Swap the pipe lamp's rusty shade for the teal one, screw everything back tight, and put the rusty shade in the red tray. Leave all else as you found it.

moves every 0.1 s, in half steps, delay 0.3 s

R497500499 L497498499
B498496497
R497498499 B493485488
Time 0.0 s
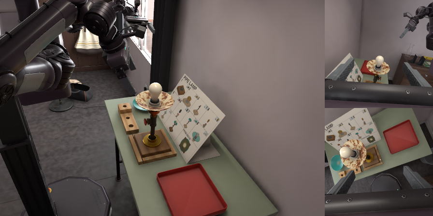C535 R485591414536590523510521403110e423557339 L483586535537512408408490462110e382595579

B487471476
B481460467
B478453463
B477452462
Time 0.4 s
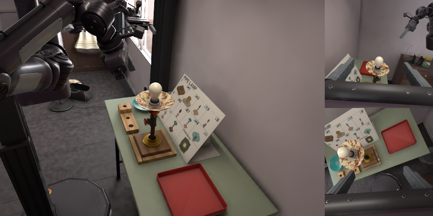C535 R484590409537590521507520402110e421557335 L485587530535511407407490464110e385595576

B479457465
B484467473
B491480483
hold
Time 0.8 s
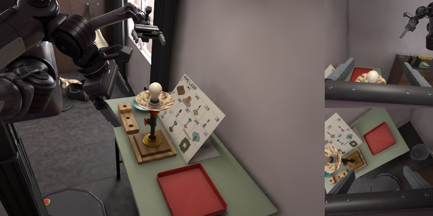C535 R481591371539590518496522402110e410557310 L496586491524512404404490475110e400596553

hold
hold
hold
hold
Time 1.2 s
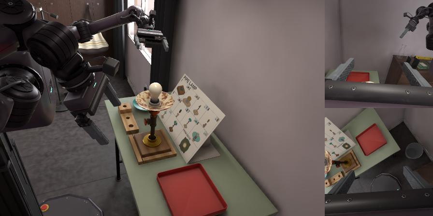C535 R478591360540590516492521403110e404556298 L498586479520512403403490479110e407595540

hold
hold
hold
hold
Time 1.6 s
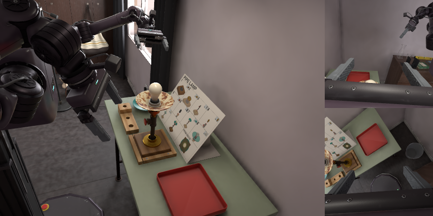C535 R478591361540590516492521403110e403557298 L498586480520512403403490479110e407595541

hold
hold
R497500499502500499500
R499500503506500500500
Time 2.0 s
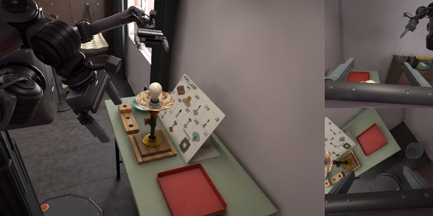C535 R478591361540590516492521403110e404557298 L498586480520512403403490479110e407595541

R501498510511498503500
R505498515516498505500
R507500521519498506500
R508498525523496507500e537532486
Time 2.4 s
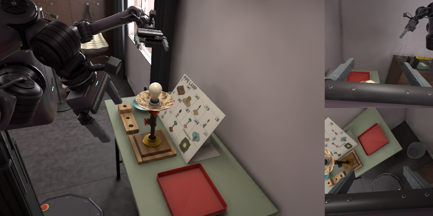C535 R478591362540590519492524403110e404558297 L498586480520512403403490479110e407595541

R508496531528494508500e544540486
R510496537529492511500e553540487
R512496542530492513500e558540489
R514494550530490515500e567542493
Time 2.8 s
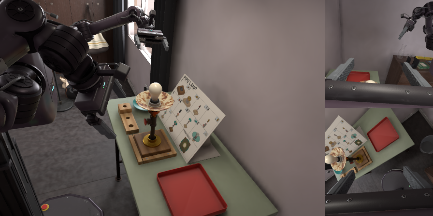C535 R480590367534587535493539408110e409563295 L498586480520512403403490479110e407595541

R512492557531486517500e573540499
R510492562529484518500e578538506
R509492566525484519500e583532510
R507492571520484521500e591520521
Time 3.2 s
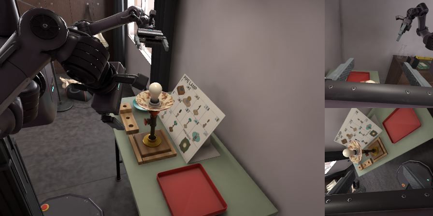C535 R484589377521580557494559420110e421573293 L498586480520512403403490479110e407596541

R504494577516482522500
R501496580511480522500e590504536
R497500581505480522500e590494544
R495504582498482520500e586478551
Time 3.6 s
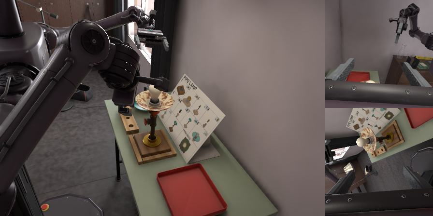C535 R486588392500570571493571430110e439579295 L498586480520512403403490479110e407595541

R494508578493486517500e574466553
R492514572488488515500e566456558
R494518565483490512500e559448563
R498522558480494509500e548444564
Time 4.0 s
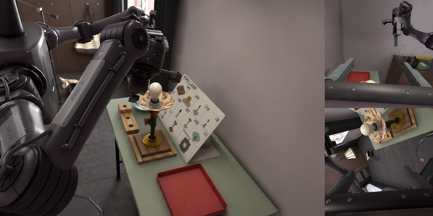C535 R486589411478567571491571430110e459578305 L498586480520512403403490479110e407596541

R501524548476498504500e538440563
R506526538475500500500e527434563
R512526530474504498500e518436560
R517526520473506496500e509436558
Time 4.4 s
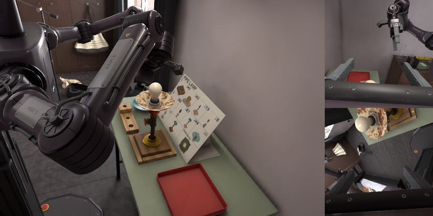C535 R486593425467574559490559420110e471567318 L498586480520512403403490479110e407596541

R523522511475508494500e501440554
R527518504479510492500e495446548
R527514498480510492500e491452543
R525508494482510491500e490456541
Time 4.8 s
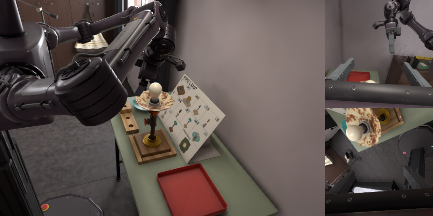C535 R490600431470585543488542410110e475552331 L498586480520512403403490479110e407596541

R525506492484510490500e490464535
R520504491489508491500e490472528
R516500492491506492500e493478523
R511498494494504496500e496484520
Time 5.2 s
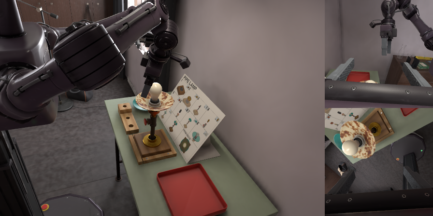C535 R496602431479592532483529406110e473541340 L498586480520512403403490479110e407596541

R504500494
hold
hold
hold
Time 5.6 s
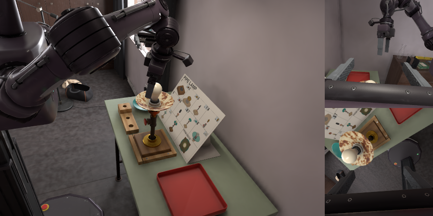C535 R500603430484595527481524405110e471536344 L498586480520512403403490479110e407596541

R497498499
hold
L495502497501498502460
L491510499501496510460
L487518500502492520460
L486524502502488527500
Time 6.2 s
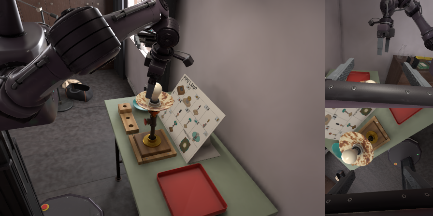C535 R500603430484595527481524405110e471536344 L498586480520512403403490479110e407596541

L482530504502486531500
L482532504502484533460
L482532502500484532460
L482532504500482532464
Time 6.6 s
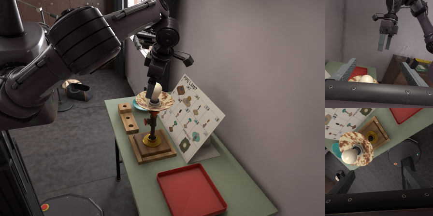C535 R500603430484595527481524405110e471536344 L496590481524516404407477473095e403598542

R499502504497500499466 L482532504500482532500
R500506525492500496500 L482532504499482530500
R502510552489500493500 L483534506497480530500
R504516575484500490500 L481532506495480529500
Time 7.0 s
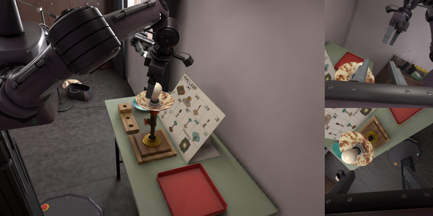C535 R500603430484595527481524405110e471536344 L493598482531523408420455461037e396602543

R504520589481500487500 L481532506495478529500
R506520595479500486500 L484532508495478529500
R507524590480500485500 L483530506494478527500
R505540578484500489500 L482532502494478525500
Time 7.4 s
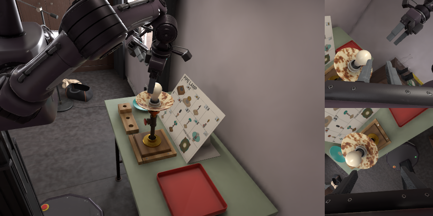C535 R501605440488598519482516403090e472533359 L489605483539530413439437452030e387605544

R503554560487500492500 L482532502494476525500
R504556532494500494500 L484530501492476526500
R503548508 L484530501491476524500
R501526496 L484530501491474524500
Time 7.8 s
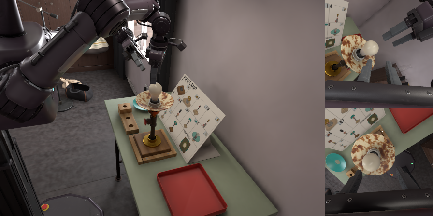C535 R502612461497600503483502402076e469534389 L486613485546535418463424447030e378605544

Re497502509 L482530502489474523500
R497498497499500498500 L482532504486474521500
L483532506486474521500
L486534502486474521500
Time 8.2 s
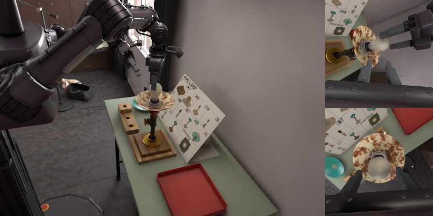C535 R503622466500600500483500402076e470539396 L483620486554539426489415448030e368603544

L492536496485474520500
L503540489485474518500
L511542482486476515500
L520538472490484509500
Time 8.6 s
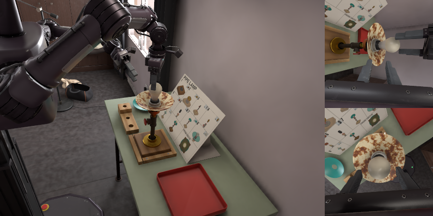C535 R503622466501600499483499401076e469539397 L479628488562541433514410458030e360596544

L524528471496492506500
L515514480
hold
hold
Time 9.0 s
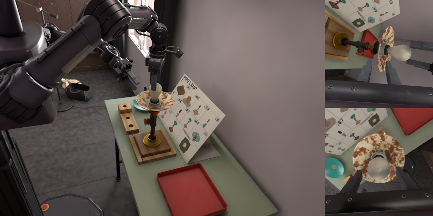C535 R503622466500600499483499402076e470539397 L482637484568542440530409471030e361604543

hold
hold
hold
R498498494 L499498496
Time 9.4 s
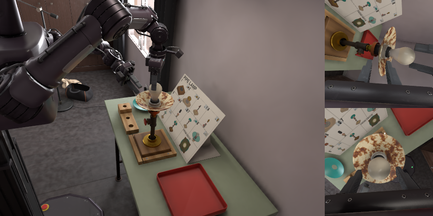C535 R503622466500600499483499402076e470539397 L484639482568542440532409472030e363608542

R497498492
L496498495
hold
hold
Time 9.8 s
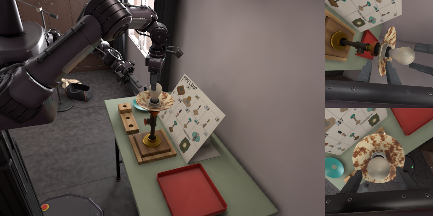C535 R503622466500600499483499402076e470539397 L484639482568542440532409472030e363608542

R497514499 L508502491
R499532498501500502500 L515508482
R499540498 L520512479
R501538496 L522512478
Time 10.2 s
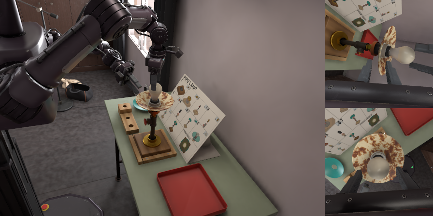C535 R503622465501600499483500402076e470538396 L484639482568542440532409472030e363608542

R499536496 L520512479
R497530497 L517510482
R495516497 L509504489
R497504497
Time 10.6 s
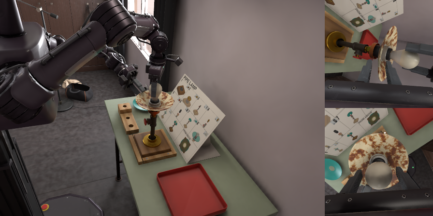C535 R503631466499600499483499402076e473542397 L489642477568542440532409472030e369615540

hold
R497498497502500499475
hold
hold
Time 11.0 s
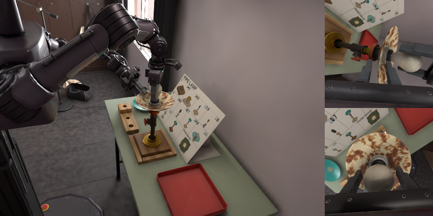C535 R503634466500600499483499401076e474544397 L491643476568542440532409472030e372619538

hold
hold
hold
hold
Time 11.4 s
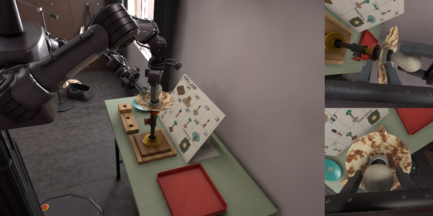C535 R503634466500600500483500401071e474544396 L491643476568542440532409472030e372619538

hold
R499498496500500500494
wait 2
R499498496500516500500
R499498496500532500500
R499498496500538500500
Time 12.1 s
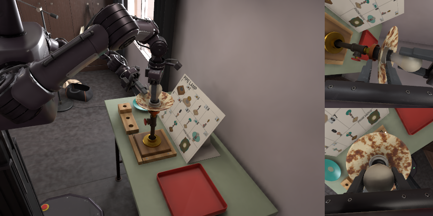C535 R503634466500600500483500401056e474544396 L491643476568542440532409472030e372619538

R499498496500536500500e500506506
R499498496500522500500
L497498497
hold
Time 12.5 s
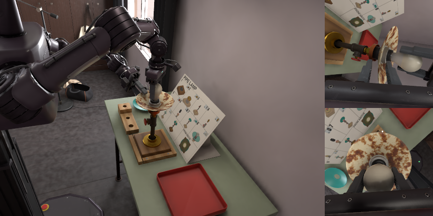C535 R503634466500600500462500407056e475546396 L491643476568542440532409472030e372619538

L499500496500500500470
hold
hold
hold
hold
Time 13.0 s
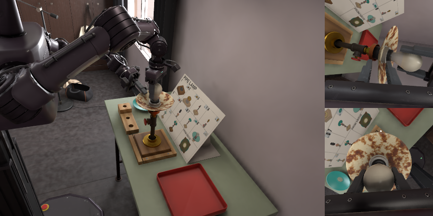C535 R503634466500600500457500410056e475546396 L491643476568542440532409472030e372619538

hold
R499498496500496500500
R499498496500460500500
R499498496500420500500
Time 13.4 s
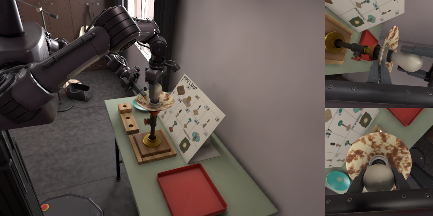C535 R503634466500600500457500410056e475546396 L491643476568542440532409472003e372619538

R499498496500402500500
R499498496500400500500
R499498496500400500500
R499498496500402500500
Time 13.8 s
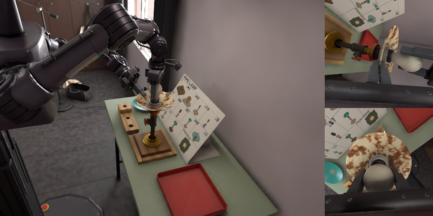C535 R503634466500600500486500401056e474544397 L491643476568543440532410472003e372619538

R499498496502402499500e492494507
R499498496502402499500e503504503
R499498496500402500500e503506503
R499498496500400500500e499502504
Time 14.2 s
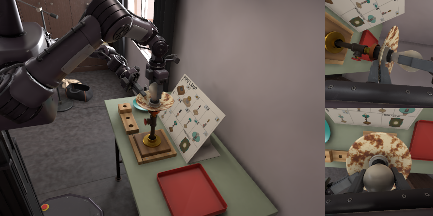C535 R503634466499600500559500419056e469539398 L491643476568543440532410472003e372619538

R497498497500402500500e497502505
R499498496500402500500e497502505
R499498496501400502500e501504504
R499498496501402502500e501504504
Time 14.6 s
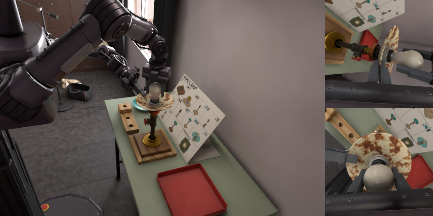C535 R503634466500600500598500482056e469539398 L491643476568543440532410472003e372619538

R497498497500402500500e500506506
R497498497500400500500e500504506
R499498496501402502500
R499498496500402500500
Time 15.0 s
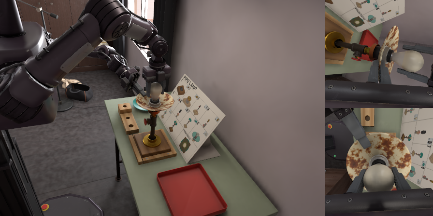C535 R503634466500600500584500555056e469539398 L491643476568543440532410472003e372619538

R497498497500400500500
R499498496500408500514
R499498496500444500500
hold
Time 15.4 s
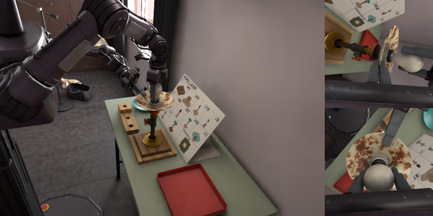C535 R503634466500600500522500598056e467537398 L491643476568543440532410472003e372619538

hold
hold
hold
hold
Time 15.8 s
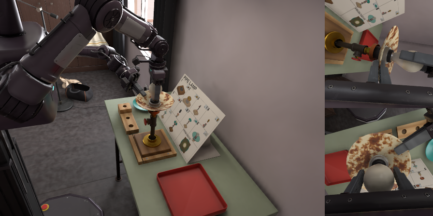C535 R503634466500600500478500598070e464534400 L491643476568543440532410472003e372619538

hold
R499500496500544500500
R499500496500590500500
R499498496500604500500
R499498496500606500500
R497500497500606500500
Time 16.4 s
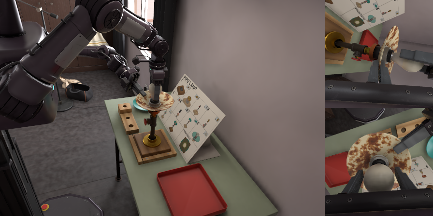C535 R503634466500600500492500600070e465535399 L491643476568543440532410472003e372619538

R499498496500604500500
R499498496500604500500
R499498496500604500500
R497500499500604500500
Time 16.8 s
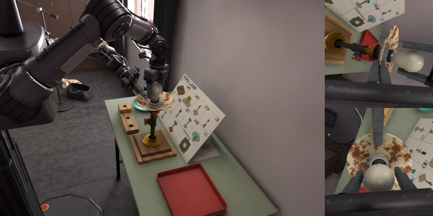C535 R503634466500600500574500567070e471541397 L491643476568543440532410472003e372619538

R497500497500606500500
R499498496499606498500
R499498496500604500500e506516506
R499500496500604500500e497504509
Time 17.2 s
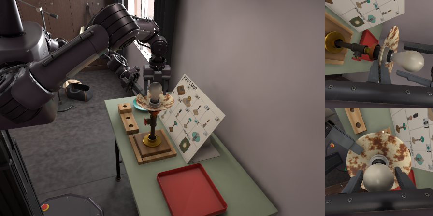C535 R503634466499600500600501502070e475545396 L491643476568543440532410472003e372619538

R499498496500604500500e495498510
R497498497500606500500e498502507
R497498497500606500500e500504506
R499500496500604500500e498502507
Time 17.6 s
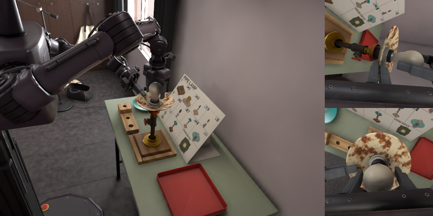C535 R503634466500600500570500429070e477548395 L491643476568543440532410472003e372619538

R499498496500604500500e500504506
R497498497500606500500e501506508
R499498496500606500500e498502507
R499500496500604500500e498502507
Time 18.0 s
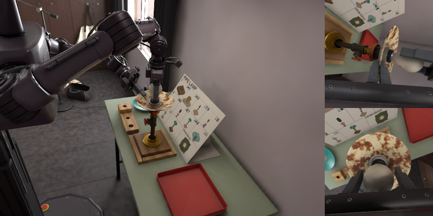C535 R503634466500600500497500400070e477548396 L491643476568543440532410472003e372619538

R497500497500604500500e498502507
R497498497500606500500e499504509
R499498496500606500500e498502507
R499500496500604500500e500506506
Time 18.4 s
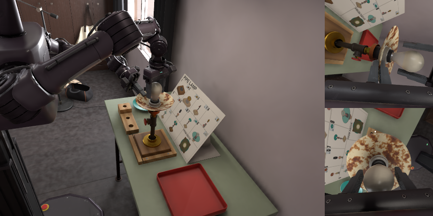C535 R503634466500600500425500434070e477548395 L491643476568543440532410472003e372619538

R497498497500606500500e503508508
R499498496500606500500e500504506
R499498496500604500480e498502507
R497500497500604500500
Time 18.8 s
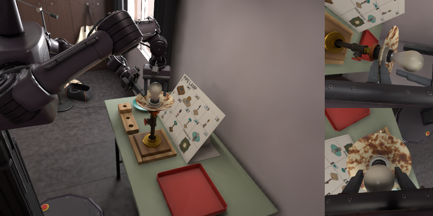C535 R503634466500600500402500519070e477548396 L491643476568543440532410472003e372619538

R497498499500598500500e506516504
R499500496500560500500
R499498496500520500500
hold
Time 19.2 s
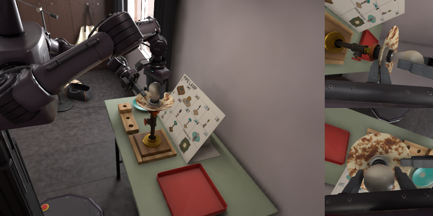C535 R503634466500600500438500579070e478550396 L491643476568543440532410472003e372619538

hold
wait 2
R499498496500454500500
R499498496502410499500e485478507
R499498496502396499500
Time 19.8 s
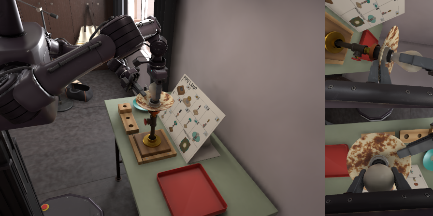C535 R503634466500600500462500592056e478550396 L491643476568543440532410472003e372619538

R499498496500394500500
R499498496500394500500
R499498496500396500500e478476509
R499498496500396500500
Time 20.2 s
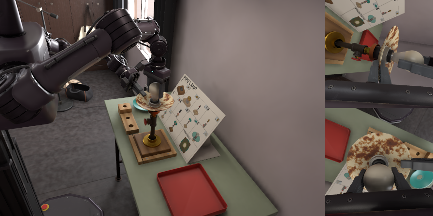C535 R503634466500600500419500559056e476546396 L491643476568543440532410472003e372619538

R499498496500394500500
R499498496500394500500
R499498496500396500500e494498506
R499498496500396500500e503508503
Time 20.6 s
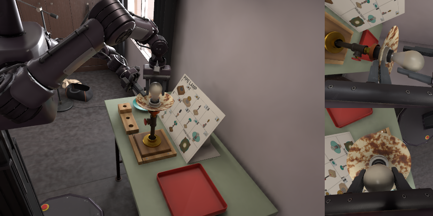C535 R503634466500600500402500482056e471541397 L491643476568543440532410472003e372619538

R499498496501394502500e503508503
R499498496500394500500e501504504
R499498496500396500500e500504506
R499498496500396500500e498502507
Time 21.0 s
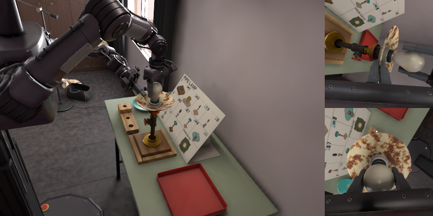C535 R503633466500600500446500416056e469539398 L491643476568543440532410472003e372619538

R499498496500394500500e498502507
R499498496500394500500e498502507
R499498496500394500500e498504507
R499498496500394500500e501506504
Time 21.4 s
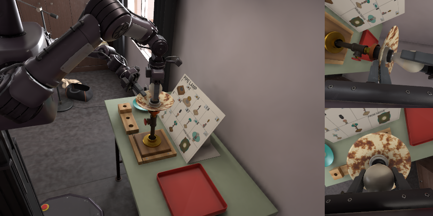C535 R503633466500600500524500403056e469539398 L491643476568543440532410472003e372619538

R499498496500396500500e502506506
R499498496500396500500e500504506
R499498496500394500500e499504504
R499498496500394500500e497502505
